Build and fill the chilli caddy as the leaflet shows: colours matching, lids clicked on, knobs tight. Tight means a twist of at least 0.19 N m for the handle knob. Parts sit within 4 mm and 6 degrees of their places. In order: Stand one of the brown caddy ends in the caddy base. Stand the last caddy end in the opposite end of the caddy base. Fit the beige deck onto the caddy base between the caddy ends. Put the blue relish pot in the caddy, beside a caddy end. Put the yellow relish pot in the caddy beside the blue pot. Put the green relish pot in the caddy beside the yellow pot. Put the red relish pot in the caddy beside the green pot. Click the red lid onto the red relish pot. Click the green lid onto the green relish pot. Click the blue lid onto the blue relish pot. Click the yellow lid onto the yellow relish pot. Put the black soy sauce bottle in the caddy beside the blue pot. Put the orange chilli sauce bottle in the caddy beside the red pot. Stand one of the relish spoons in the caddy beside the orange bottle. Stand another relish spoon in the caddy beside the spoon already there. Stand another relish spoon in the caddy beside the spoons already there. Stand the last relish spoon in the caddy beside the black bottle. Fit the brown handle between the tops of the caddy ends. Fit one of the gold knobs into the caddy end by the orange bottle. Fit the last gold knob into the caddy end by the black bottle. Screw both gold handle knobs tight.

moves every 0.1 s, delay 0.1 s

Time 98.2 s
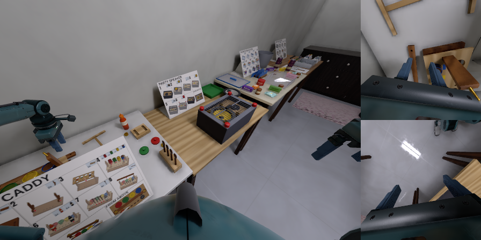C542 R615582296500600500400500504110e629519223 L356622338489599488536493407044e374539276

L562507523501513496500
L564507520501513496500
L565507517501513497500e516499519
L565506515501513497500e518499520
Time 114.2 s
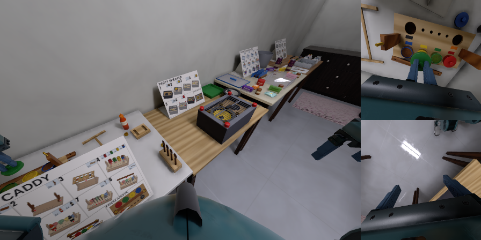C542 R615582296500600500400500504110e629519223 L339607301501600499431500427014e363542231

L467531479
L477521485
L488510493
L496503498
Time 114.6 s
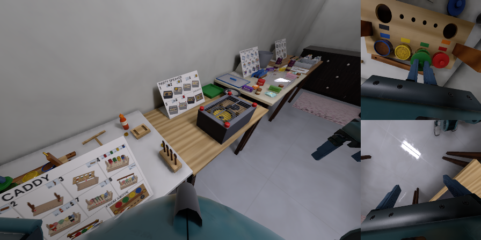C542 R615582296500600500400500504110e629519223 L326619293500600500431500427014e363542231

hold
hold
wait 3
L501508498
L501516497
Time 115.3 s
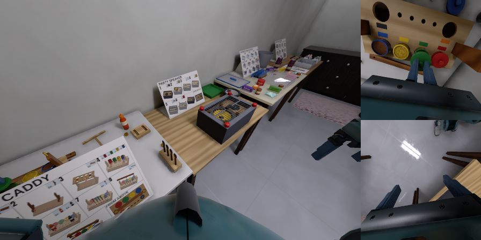C542 R615582296500600500400500504110e629519223 L327620292500600499431500427014e363542231

L501517498
L500514500
L500512500
L500510499
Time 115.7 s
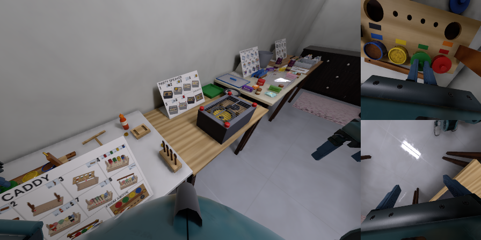C542 R615582296500600500400500504110e629519223 L327627292500600499431500427014e362542233

L500506500
hold
hold
hold
hold
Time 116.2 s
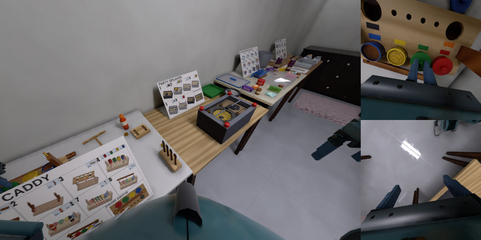C542 R615582296500600500400500504110e629519223 L326628292500600500431500427014e362542234

L500504500500500500520
hold
hold
hold
L499501499
